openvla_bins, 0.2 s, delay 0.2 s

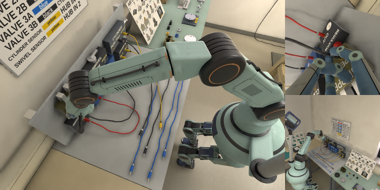R -256 67 638, -39 34 85, -86 -47 -21, 16, tips 0 28 100, 10 -4 144, -9 -3 144. Base. Camera 787, 1 -51 -86

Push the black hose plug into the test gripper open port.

135 130 126 128 128 128 28 128 128 128 128 128 128 128 128 128 128 128 128
